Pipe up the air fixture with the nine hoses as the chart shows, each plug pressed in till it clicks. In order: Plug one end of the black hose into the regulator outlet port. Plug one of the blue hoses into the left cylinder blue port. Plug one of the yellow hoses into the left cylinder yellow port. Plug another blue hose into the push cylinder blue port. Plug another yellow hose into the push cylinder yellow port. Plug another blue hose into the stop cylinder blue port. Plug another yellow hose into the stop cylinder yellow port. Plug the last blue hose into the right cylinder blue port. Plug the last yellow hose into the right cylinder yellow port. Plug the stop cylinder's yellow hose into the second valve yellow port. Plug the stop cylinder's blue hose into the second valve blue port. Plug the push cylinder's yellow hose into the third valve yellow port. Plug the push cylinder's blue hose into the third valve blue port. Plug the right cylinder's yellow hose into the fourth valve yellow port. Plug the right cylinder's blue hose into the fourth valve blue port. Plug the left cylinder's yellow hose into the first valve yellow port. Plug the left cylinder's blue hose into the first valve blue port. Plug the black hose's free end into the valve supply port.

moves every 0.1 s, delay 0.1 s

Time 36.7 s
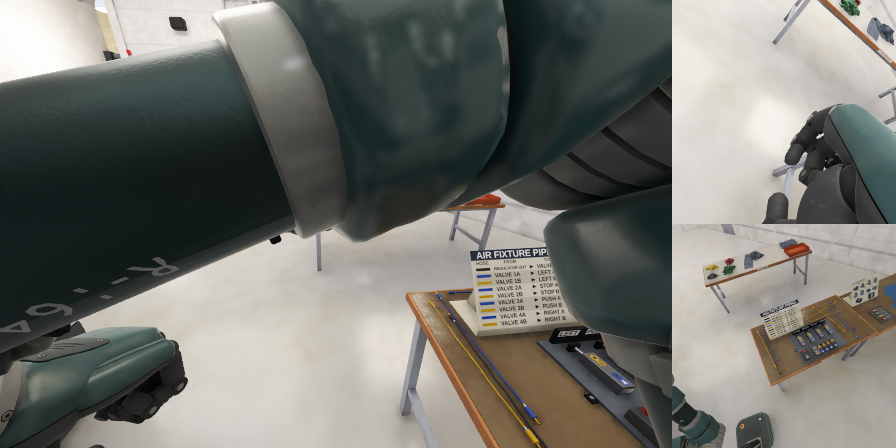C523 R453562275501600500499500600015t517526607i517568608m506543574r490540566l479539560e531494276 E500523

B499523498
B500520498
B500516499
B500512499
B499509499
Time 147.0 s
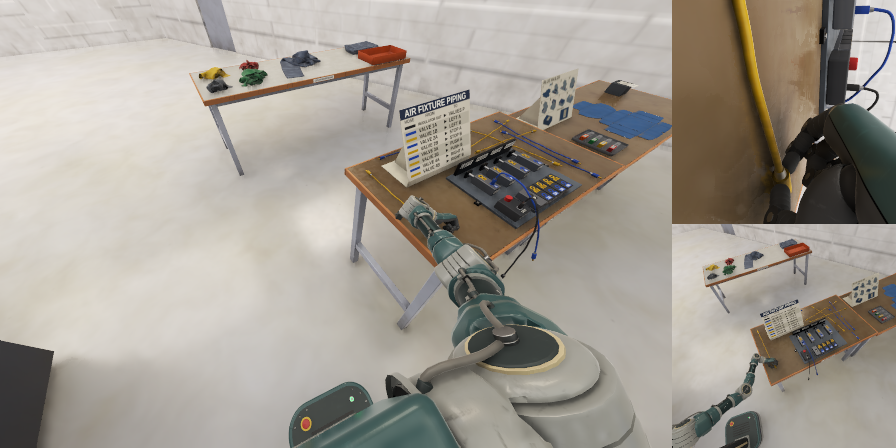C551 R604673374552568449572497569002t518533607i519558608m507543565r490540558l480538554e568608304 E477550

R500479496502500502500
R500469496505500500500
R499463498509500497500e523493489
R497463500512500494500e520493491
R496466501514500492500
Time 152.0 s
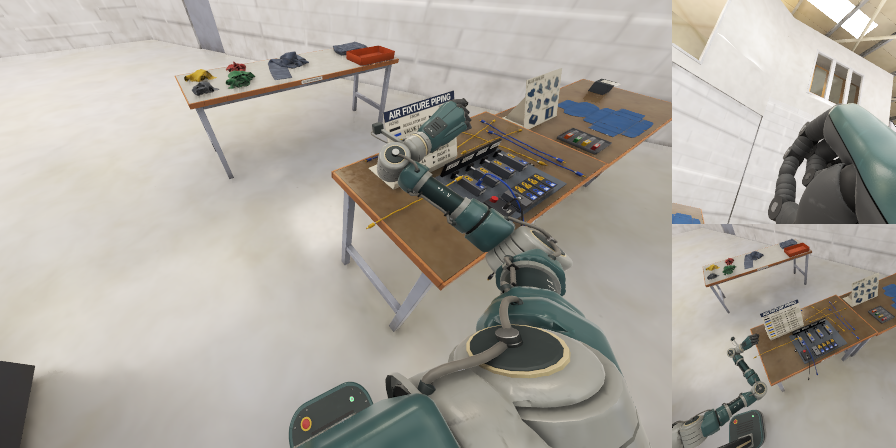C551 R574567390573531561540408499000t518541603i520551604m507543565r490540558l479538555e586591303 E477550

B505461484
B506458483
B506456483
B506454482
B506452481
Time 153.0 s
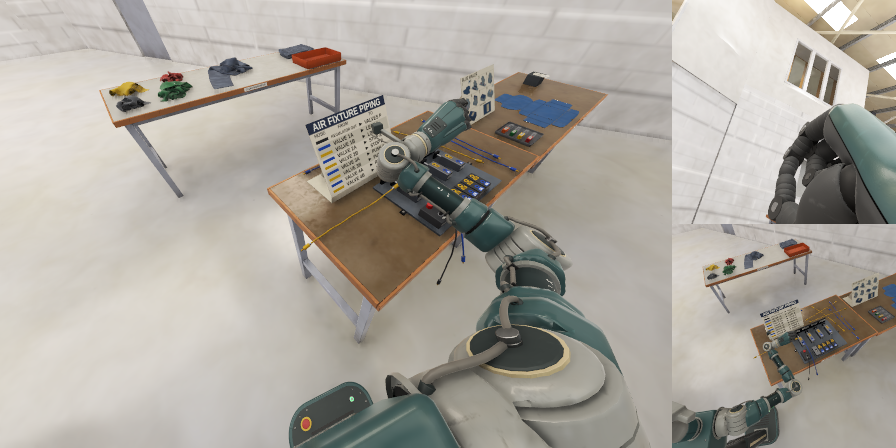C551 R574567390573531561540408499000t518541603i520551604m507543565r490540558l479538555e584591302 E477550

B506455482
B506458483
B505461484
B505464485
B505467487
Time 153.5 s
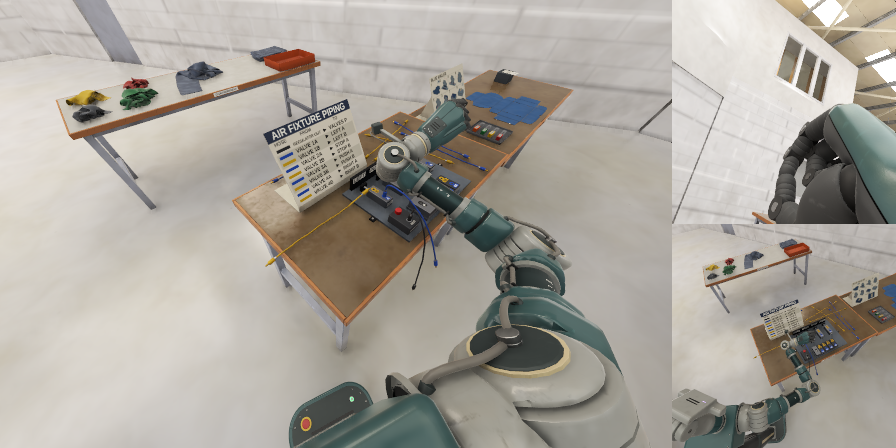C551 R573567390573531561540408499000t518541603i520551604m507543565r490540558l479538555e585591302 E477550

B504471489
B503476491
B502481492
B502486494
B502491496
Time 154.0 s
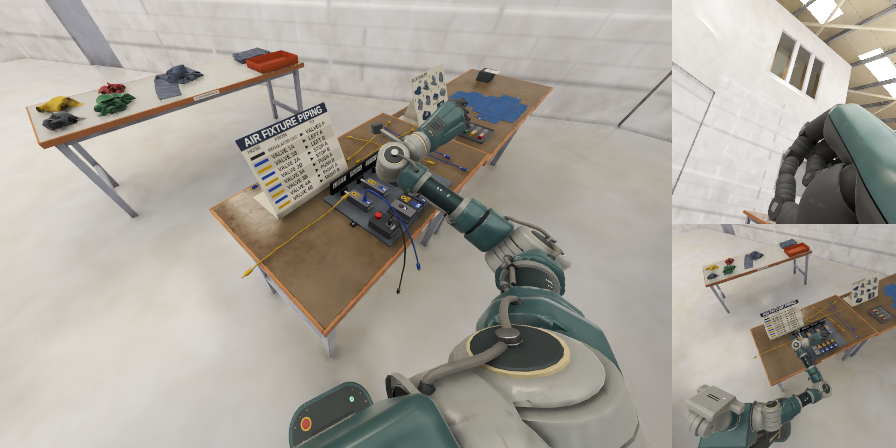C551 R573567390573531561540408499000t518541603i520551604m507543565r490540558l479538555e586591303 E477550

hold
hold
hold
hold
hold
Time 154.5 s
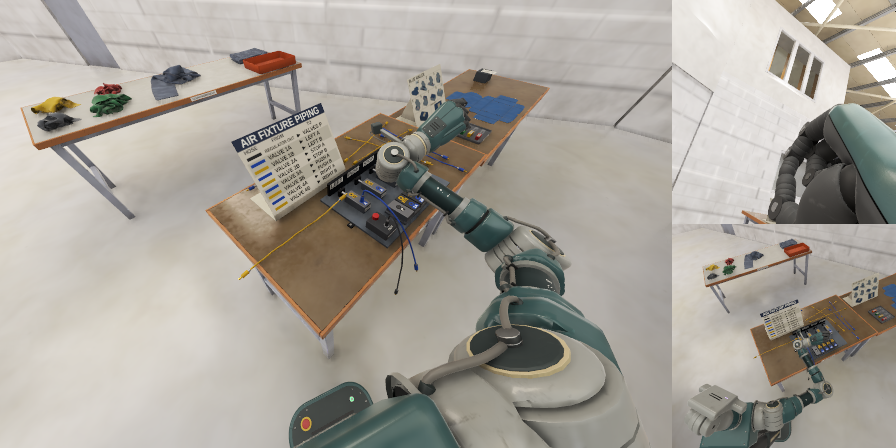C551 R573567390573531561540408499000t518541603i520551604m507543565r490540558l479538555e587591303 E477550

hold
hold
hold
R487508502495494498500t501507497i502491494m500500508r500500506l500501504
R475518507490489496500t499490504i498513504m500500509r500500505
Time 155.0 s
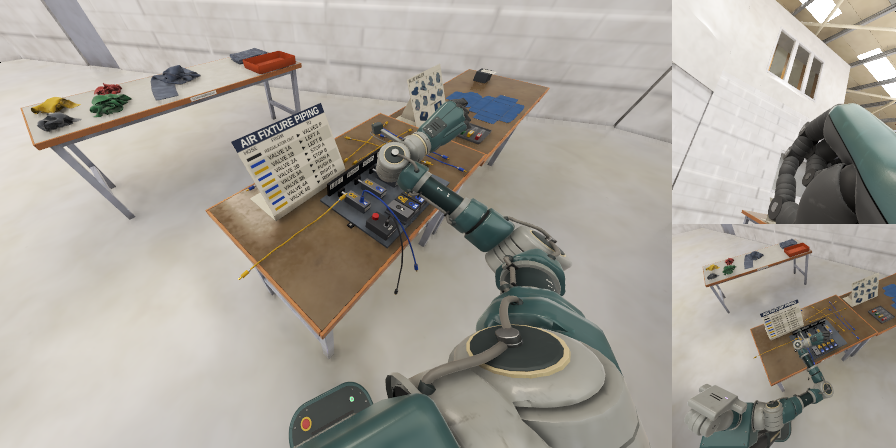C551 R573567390572531561540408500000t518541603i520551604m507543565r490540559l479538555e587591303 E477550

R470522509488487495500t499484504i497519504r500500504
R470522509488487495500t499487501r500500502l500500502
R469522509489486495500t500491501r500500502
R470522509489486495500t500497500r500500502
R470522509488486495500
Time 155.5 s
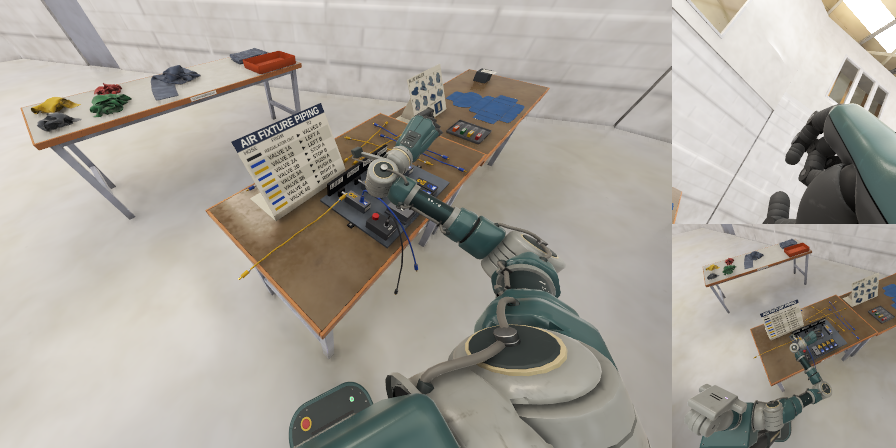C551 R557580396560539570527408529015t517526606i517569608m507543574r490540565l478539559e586593302 E477550

R471521509488486495500i500499500e499499502
R470521509488486496500e499498503
R471521509488487496500e497499503
R470521509488487495500
R470521509488486495500
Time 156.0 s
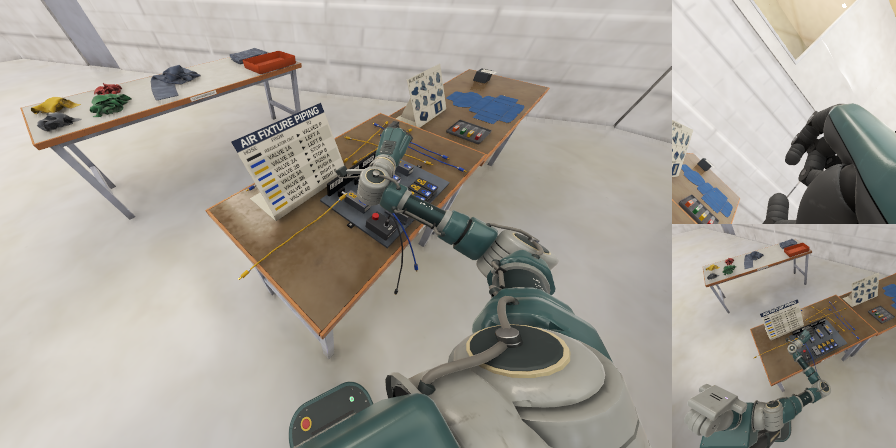C551 R541592402546551573508416553015t517525606i517568608m507543574r490540566l478539560e584594303 E477550

R470521508489486496500
R471521508489486496500
R470521509488486495500
R470521510488487495500
R470521509488487496500
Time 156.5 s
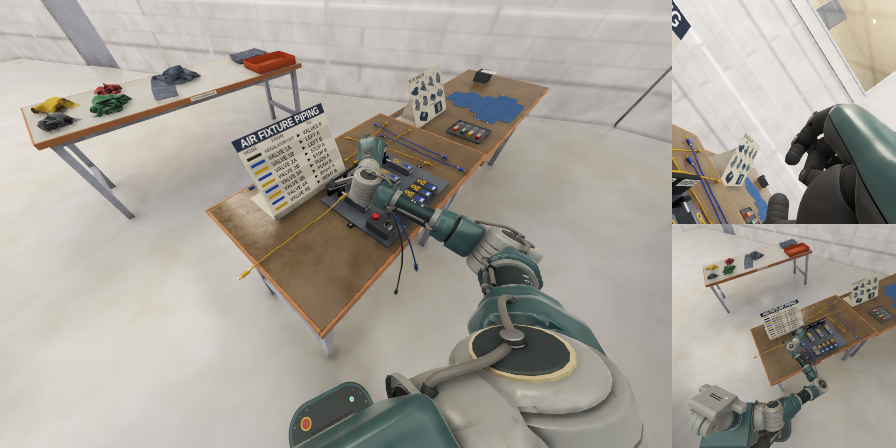C551 R524605407533563570485430570015t517525606i517568608m507543574r490540566l478539560e580595306 E477550

R470521509488486496500
R471521509489486495500
R472522509489487495500e487494512
R475528508490487492500
R481532506493488489500
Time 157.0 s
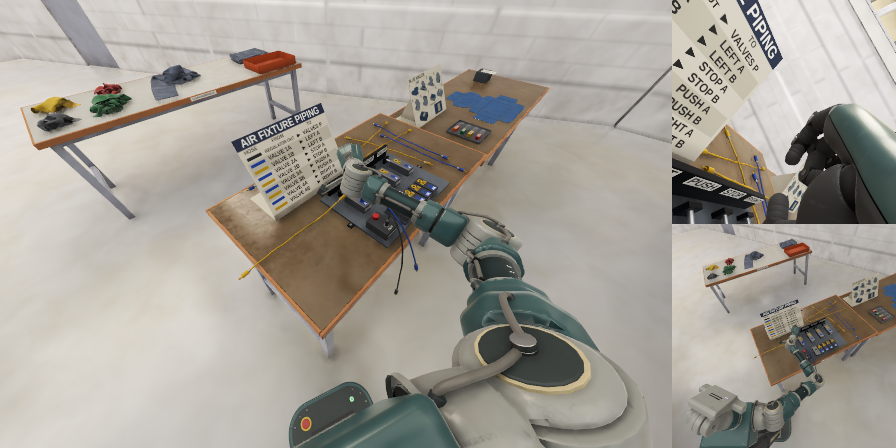C551 R508618412524574562461449576015t517525606i517568608m507543574r490540566l478539560e573594311 E477550

R490537502498490487500
R499539500503492485500
R504541497505493483500
R506540497505494483500e493512496
R506540497506495484500e491512496
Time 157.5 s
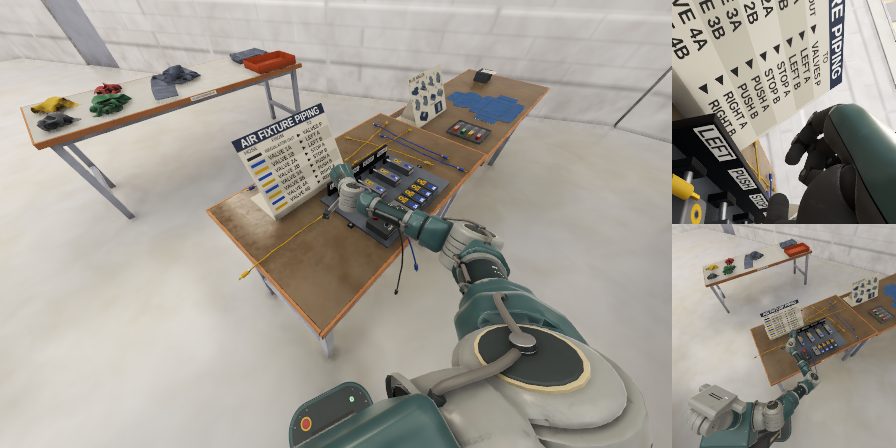C551 R506639414534566567436463568015t517525606i517568608m507543574r490540566l478539560e568598312 E477550

R505537498506495485500
R503523498503497490500
R501507498501499496500
hold
hold
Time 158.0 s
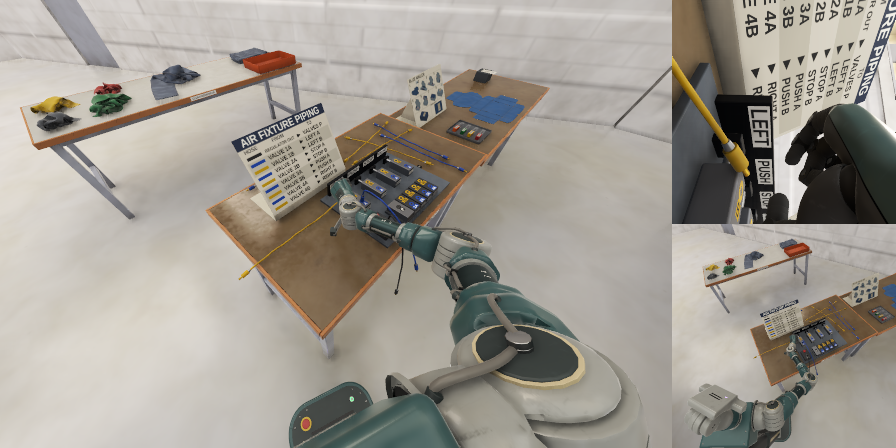C551 R508651414541555573427471562015t517525606i517568608m507543574r490540566l478539560e564602310 E477550

R492505502500505494500
R485513505500509488500
R483521506500508488500
R489523507500506491500
R496515504500504496500
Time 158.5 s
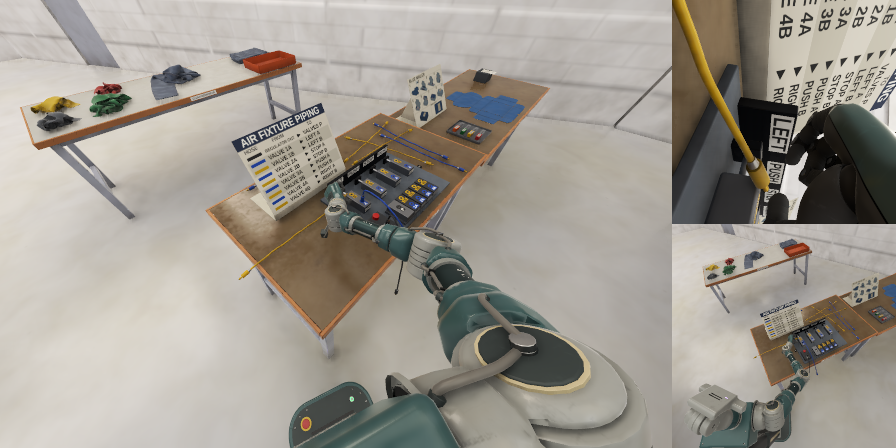C551 R504658416555548568430482569015t517525606i517568608m507543574r490540566l478539560e552605312 E477550

R499504500
hold
R500499498
R500500500t500503500i500497500
R500502502t500505500i501495500
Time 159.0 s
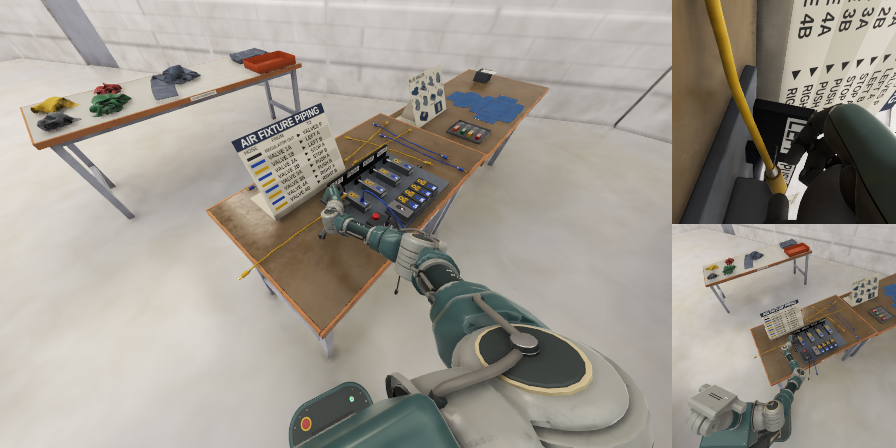C551 R503660418558547567432483571015t517525606i517568608m507543574r490540566l478539560e545606313 E477550

R501505504i501495500
R501504503i501494500
R501502501t500502500i500495500
R500501499i500495500
Rt500502500i500494500
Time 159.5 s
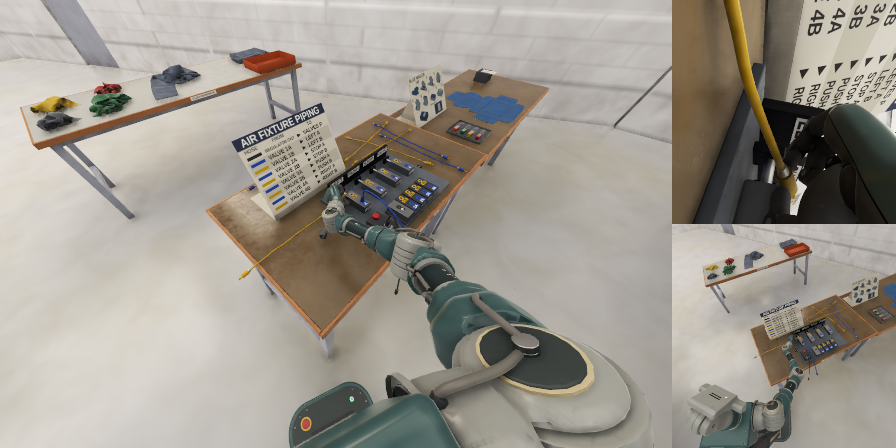C551 R504663419558547567432483571006t517531606i518560608m507543574r490540566l478539560e543606313 E477550

Rt500503500i500499499
R500499499500500499500t501508496i502492495m500500499r500501499l501501499
Rt503517490i504484488m500500497r500500497l501501497
Rt503523485i505478483r500500497
R499498498t503522487m500500497r500500497l501500497
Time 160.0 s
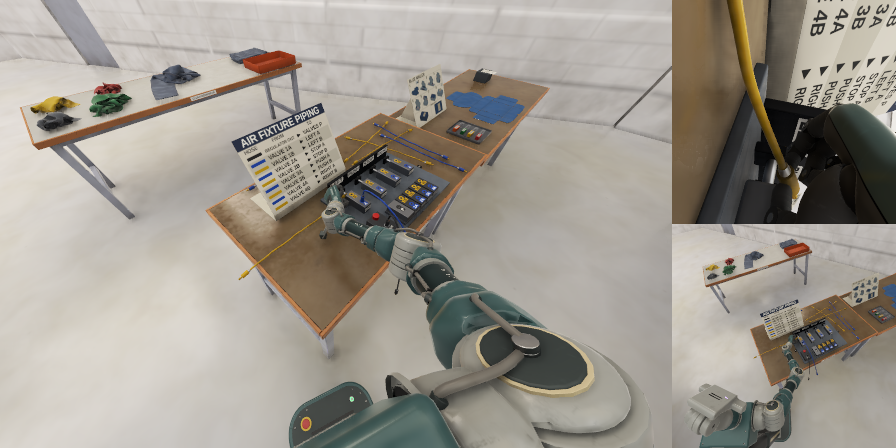C551 R504663420558546567431483571001t518534605i518557607m507543572r490540564l479539558e542606313 E477550

Rt503522487i505477484m500500497r500500497
Rm500500497l500500498
Rm500500497r500500497l500500498
Rm500500497l502498500
hold
hold
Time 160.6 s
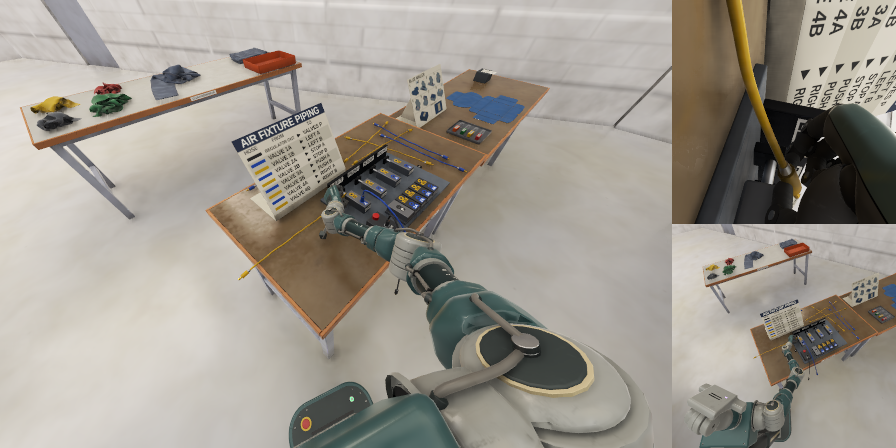C551 R504663419558546567431483571000t518535605i519557608m507543567r490540559l480538555e542606313 E477550

Rl501499501
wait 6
Rt501511494i502487493l499500500
R500498498t499500500i500499500l500500501
Rt500499500i499500500l501500500
Rt500498500i498501499l501500500
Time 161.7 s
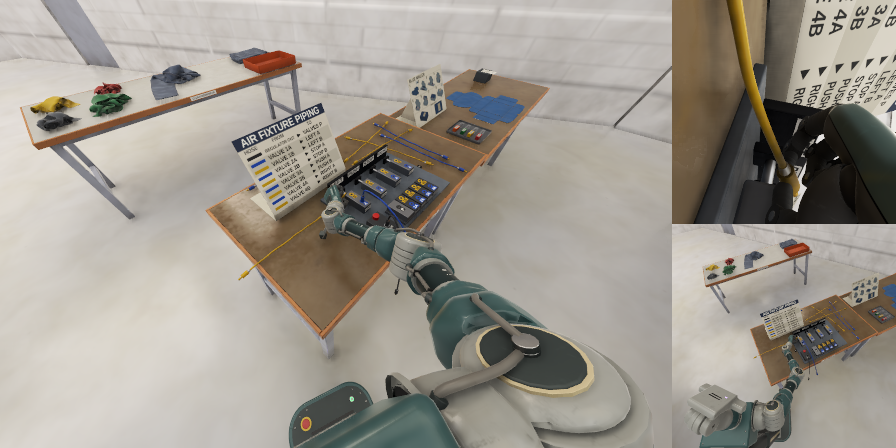C551 R504663419558546567431483571001t517535605i520559609m507543566r490540559l479537556e542606313 E477550

Rt501498499
Rt500497499i500501499
Rt500491501i499509499m500500503r500500502l500501501
Rt499490501i499511499m500500506r500499503
Rt499495501i499507500m500500506r500501504l500502503
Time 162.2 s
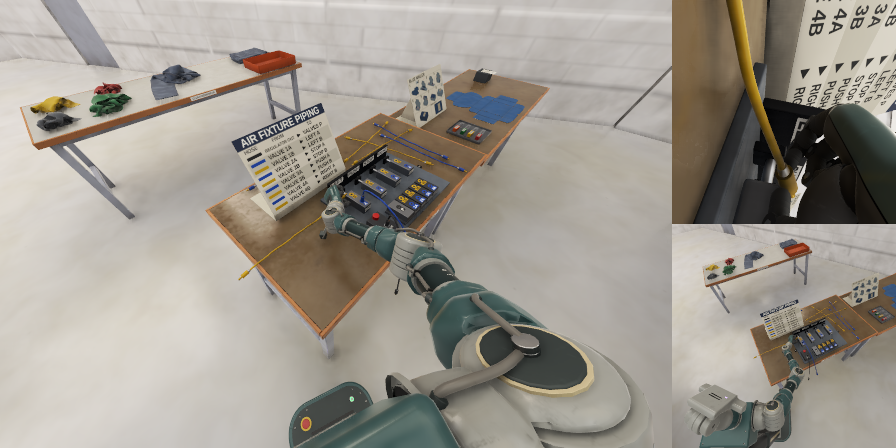C551 R504663419558546567431483571012t518527606i518565608m507543568r490540560l479537556e542606313 E477550

Rt500501500i500501500m499500504r500501504
Rm499500503r500501503l500501502
Ri500499500l500500501
R499498498r500500502l500500501
R499497498
R500497498
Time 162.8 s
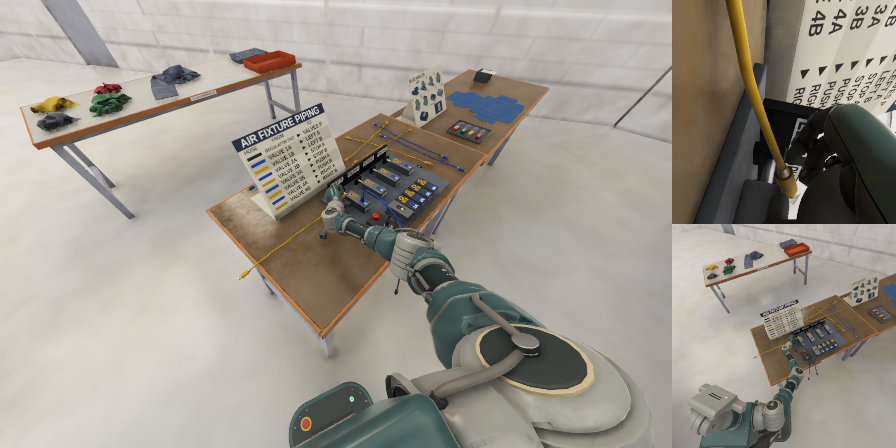C551 R504662419558546567431483571015t517526606i517568608m506543574r490541565l479539559e542606313 E477550

hold
R499498498
hold
hold
hold
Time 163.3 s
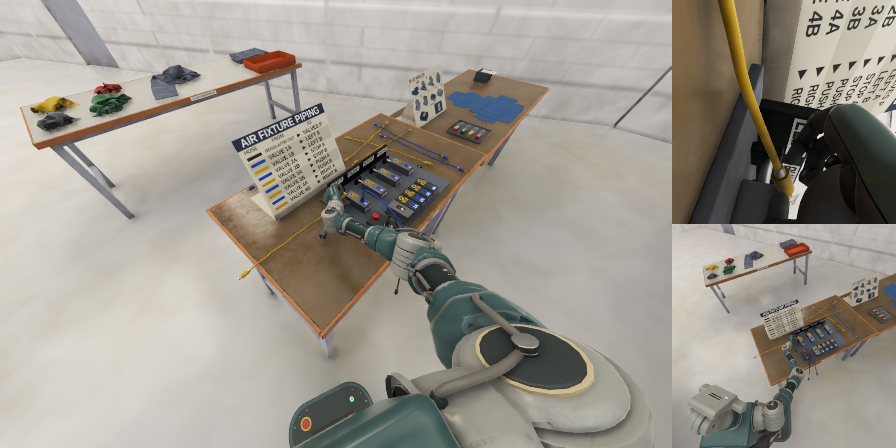C551 R504662419558546567431483571014t517526606i517568608m506543574r490541566l479539560e543606313 E477550

R499499499t500504500i500495500
R499499500
Ri500495500
Rt500502500i501495500
Ri501495500
Rt500502501i501495500
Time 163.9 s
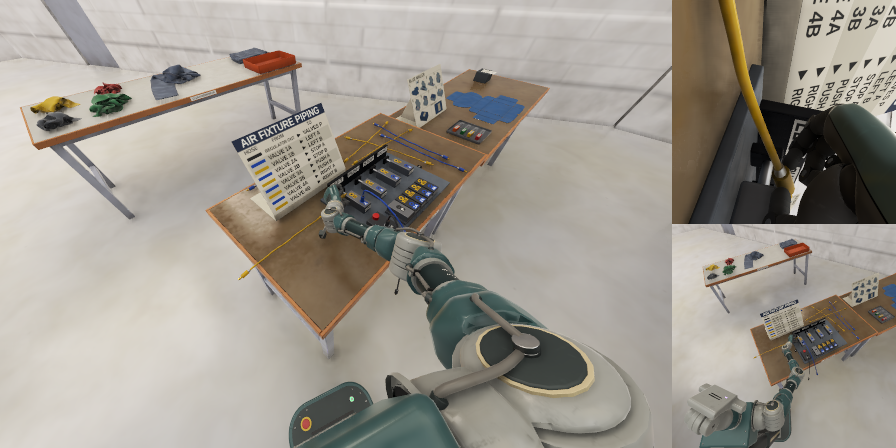C551 R504662420558546567431483571007t517531606i518562608m506543574r490541566l479539560e542606313 E477550

Rt500503500i500495500
Rt500504500i500495500
Rt501504498i501496497
Rt502513493i503487491m500500498r500500497l500501498
Rt503521486i505480484m500500497l501500497
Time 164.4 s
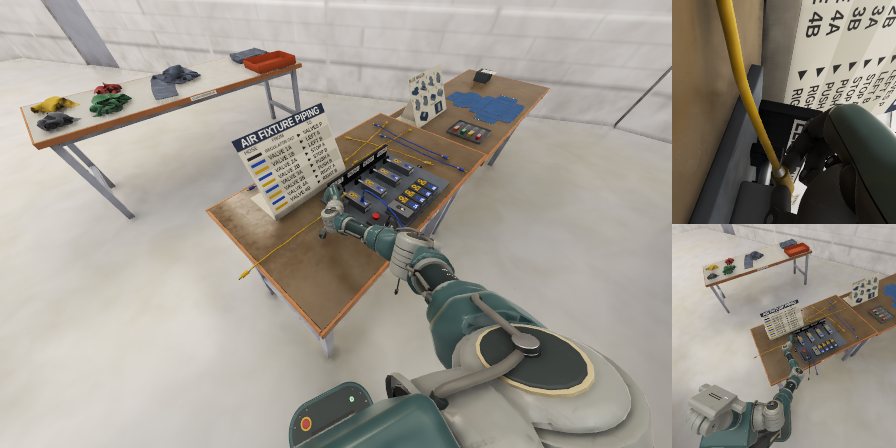C551 R504662420558546567431483571003t518533607i519558608m506543574r490541566l479539559e542606313 E477550

Rt503524484i505478483m500500497r500500497l501500497
Rt503525484i506476483m500500497r500500497l501500497
Rm500500497
Rt503525483i506476482m500500497r499500497l500500498
Rm500500497r499500497l500500498
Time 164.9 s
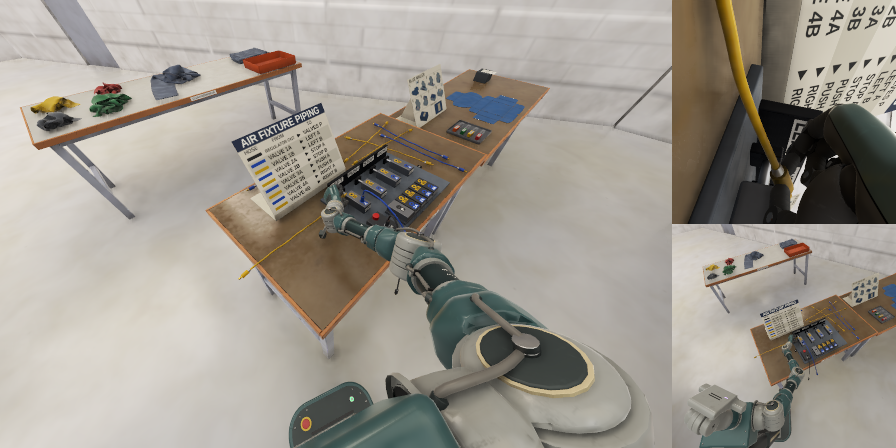C551 R504662420558546567431483571002t518533607i518557609m506543569r491540561l479539555e542606313 E477550

hold
Rm500500497r500501498l502497503
hold
hold
Rr500500499
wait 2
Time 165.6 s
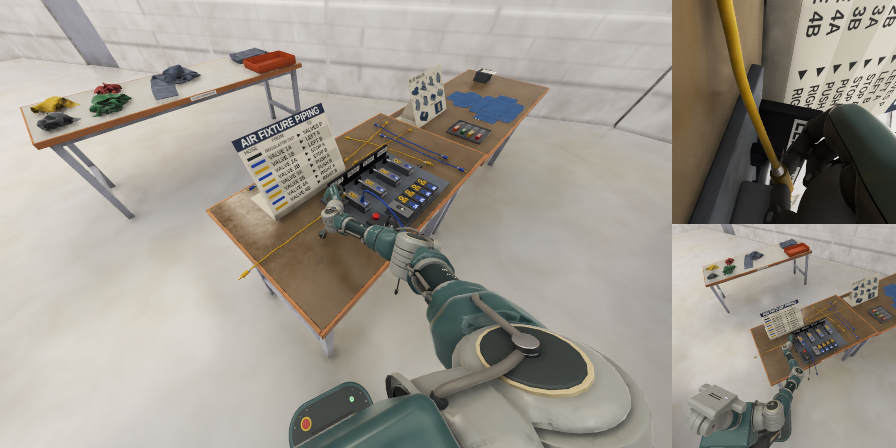C551 R504662420558546567431483571001t518534607i518557609m506543565r490541558l480536557e542606313 E477550

hold
hold
hold
hold
R499490498500499502500
R500481498500498505500
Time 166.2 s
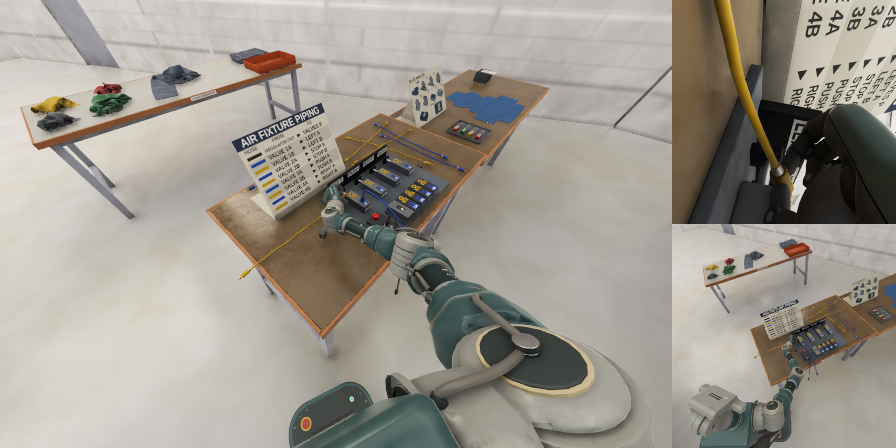C551 R504662419558547567431483571001t518534607i518557609m506543565r490541558l480536557e542606313 E477550

R501474498501497508500
R501472498501497511500
R501472497502497513500e524492500
R501473496503498515500e523493499
R501476495503498515500
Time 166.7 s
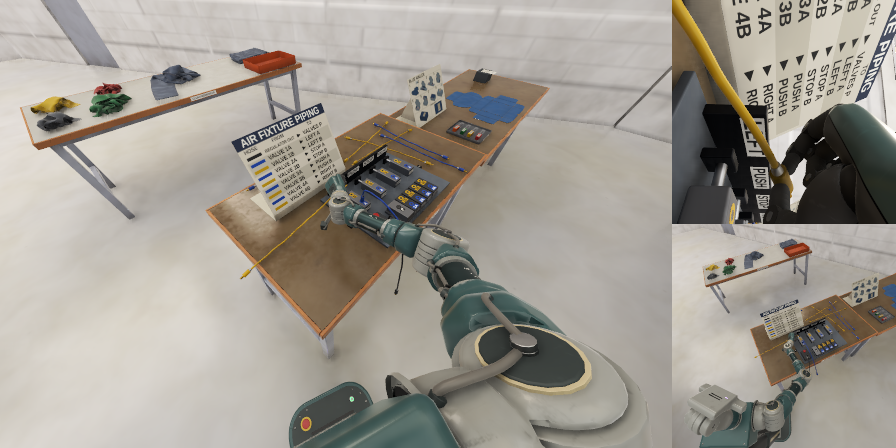C551 R504649419545555571432469567002t519534607i518557609m506543565r490541558l480536557e555603313 E477550

R501478496503498515500
R501479496503498516500
R501479495503498516500
R502479495503498515500
R502480495503498515500
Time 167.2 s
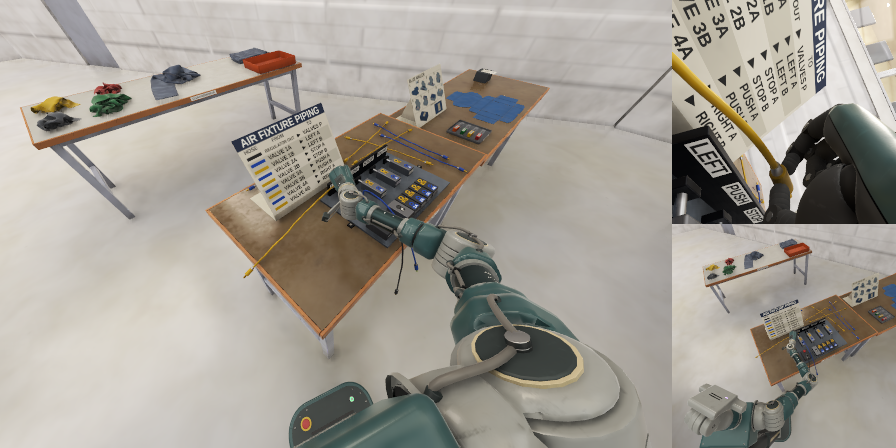C551 R504637417524562575443447563002t519533607i518558609m506543565r490541558l480536557e565602310 E477550

R502480496504498516500
R500480496504498515500
R500479495505500515500e506504493
R499479495507501514500
R497479495508502513500
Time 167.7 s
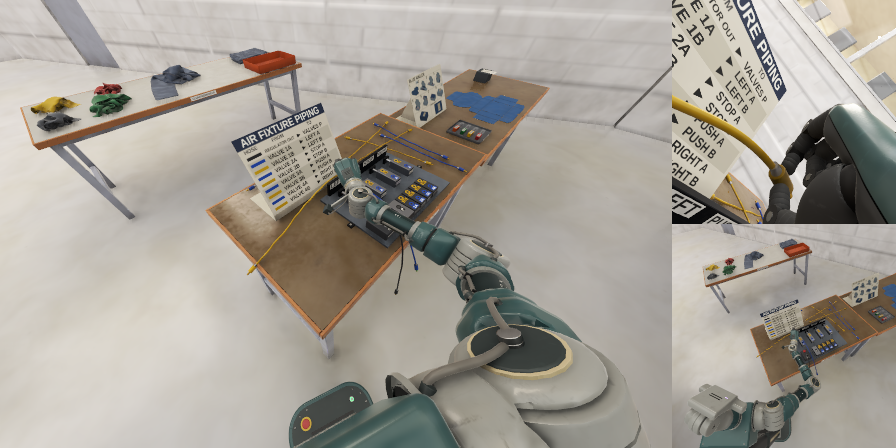C551 R504626416505560580459428557002t519533607i518557609m506543565r490541558l480536557e571604306 E477550

R496480495508503513500
R496479495509503513500
R495480495510503513500
R496480495510504513500
R495480495509504512500e489508498
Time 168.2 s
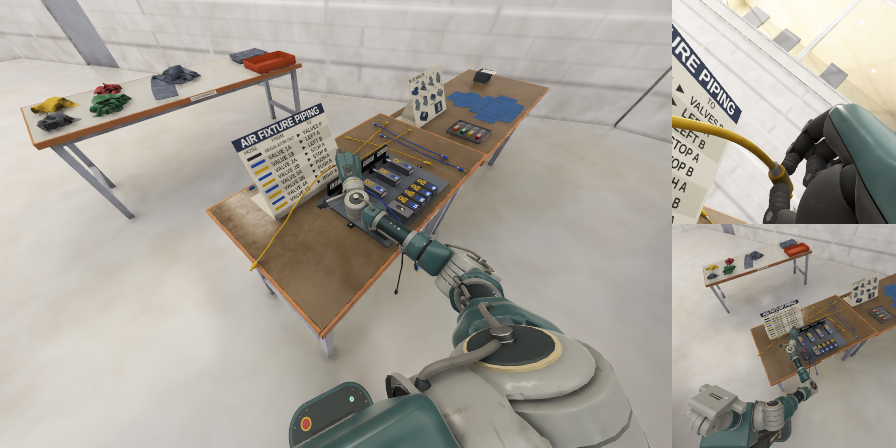C551 R502615414496547588482413545002t519534607i518557609m506543565r490541558l480536557e568610301 E477550

R495481495508503511500e490505500
R496483495508503510500e490505500
R497486496507503509500
R497488497506502508500
R498490497504502506500
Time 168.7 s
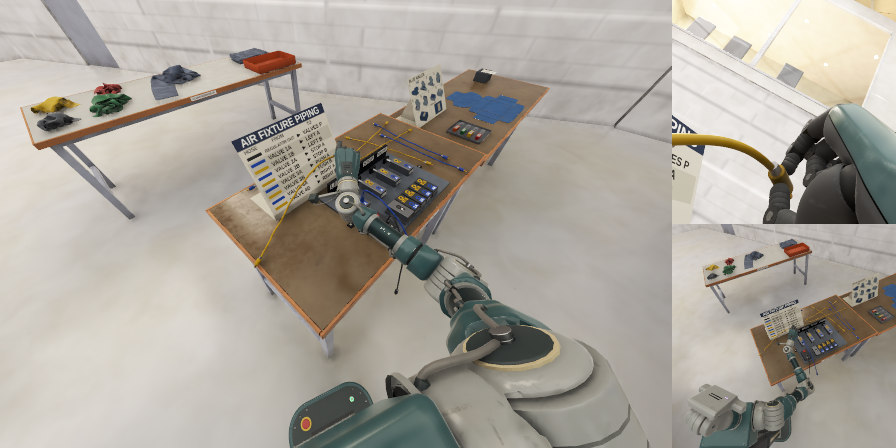C551 R500606413493533594502406533001t519534607i518557609m506543565r490541558l480536557e563614300 E477550

R498493497503501504500
R499495498502501502500
R499497498501501501500
R499498498501500501500
hold
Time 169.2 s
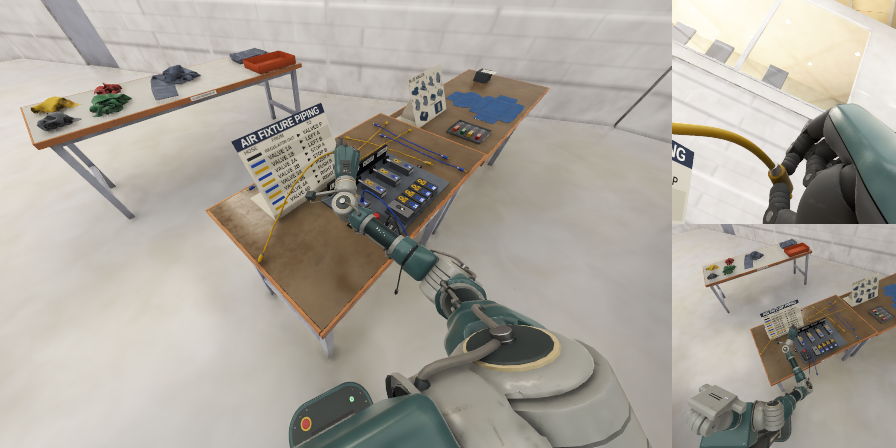C551 R500603412493529596508405529001t519534607i518557609m506543565r490541558l480536557e561615300 E477550

hold
hold
hold
hold
hold
